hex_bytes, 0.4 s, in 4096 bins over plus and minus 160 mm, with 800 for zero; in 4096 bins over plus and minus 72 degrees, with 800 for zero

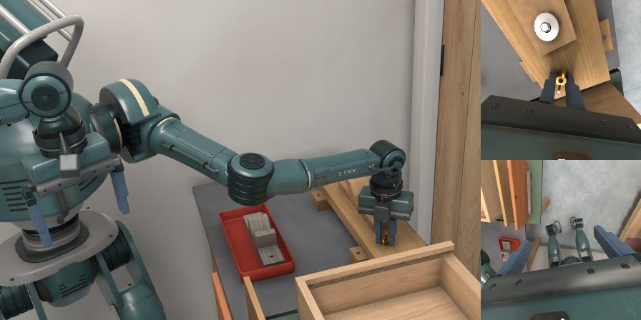R -279 455 709, 0 100 0, -82 0 -57, 110. L 240 804 1063, 0 100 0, 91 0 -42, 18. Base. Camera 882, -5 47 88, 99 11 0

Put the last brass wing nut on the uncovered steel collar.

8008008008008008000007FF800788800800800FFF800800800
